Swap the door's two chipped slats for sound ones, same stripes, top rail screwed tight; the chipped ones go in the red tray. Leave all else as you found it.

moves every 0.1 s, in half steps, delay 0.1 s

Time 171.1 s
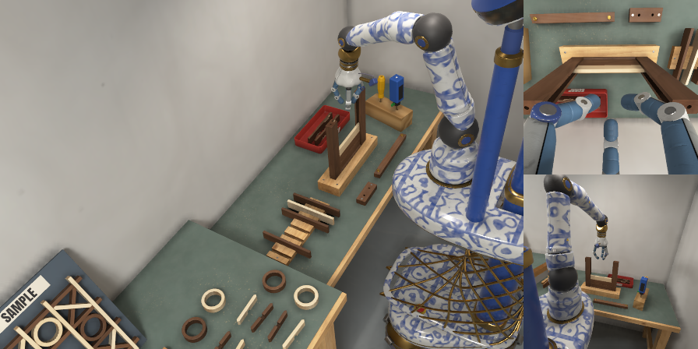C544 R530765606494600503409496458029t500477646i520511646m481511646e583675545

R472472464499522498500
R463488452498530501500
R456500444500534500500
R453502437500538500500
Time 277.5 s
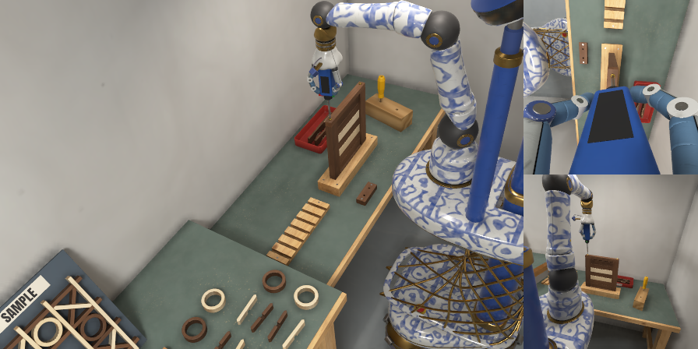C544 R515736586500600500447500585040t500473646i531514646m482513645e586674544

R501500502500468500500t502526488
R501498504500468500500t502528486m518478486
R503498503499472498500t502528486i466480479m520480486
R501498504501484497500t502528486m522482486
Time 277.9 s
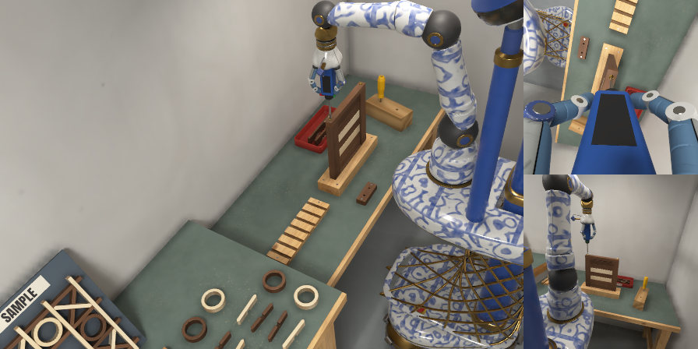C544 R515736586499600499429500570039t500472646i524518646m476508646e586674545

R501496502t502528487i470477480m524484486
R503490501t502527487i471476480m524486486
R503488501500500500500t502528486i472475480
R500490500t502528486m525487485
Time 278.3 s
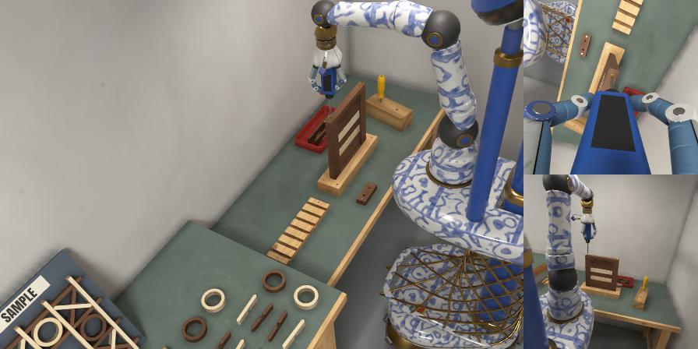C544 R516735586500600500427500568040t500472646i523518645m475508646e586674545

Rt501527487i472474480m526487486
Rt501527487i473474480m526488486
Rt501527487i473473480
R502494499
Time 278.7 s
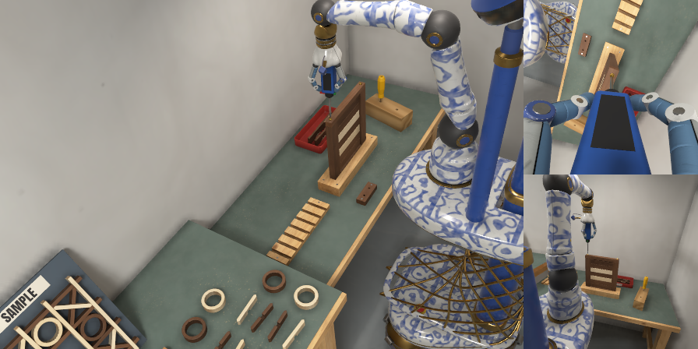C544 R516735586500600500427500568040t500472646i523518645m475509646e585674545

R500478500
R503464501500502500500t501526487i474473481m526489486
R509462507500506500500
R519470514500512500500t501526488i475472482m527489486
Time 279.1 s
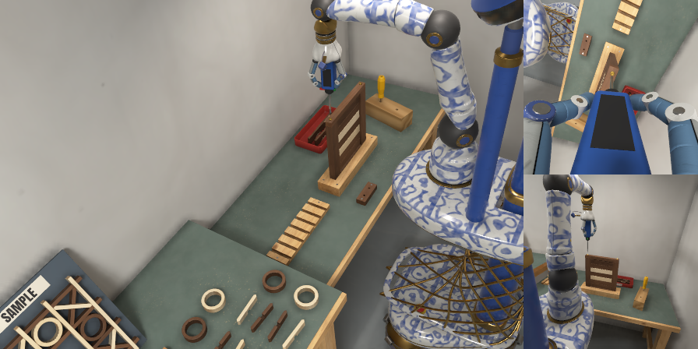C544 R516729587500600500428500570040t500472646i524517646m476509646e586674545

R533484523500518500500t501527487i475473482m526489486
R546494533500526500500
R558498541500532500500
R562498546499536498500
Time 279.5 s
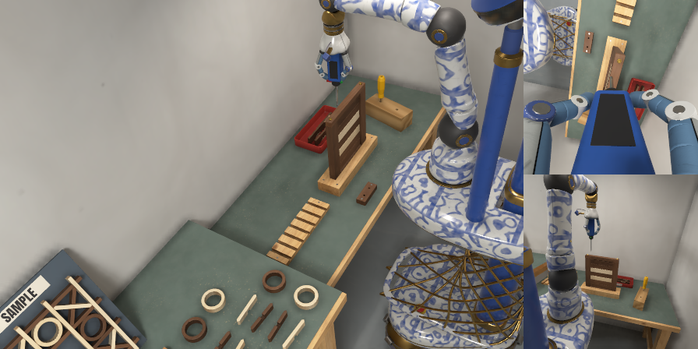C544 R525727593499600500441500581040t500472646i527516646m478511646e591673546

R567500548501538497500
R566500547502538499500
R567500548500538500500
R563504548500538500500
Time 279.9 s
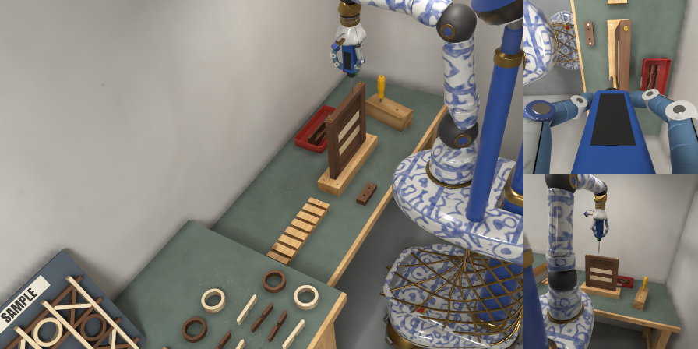C544 R539728603500600500466500594040t500472646i527516646m478511646e597672547

R556514548499538498500t501526488i473474481m524489487
R552522548501538497500
R545532549502538499500t501527488i473473481
R540542551500538500500t501527487i472474481m523488487
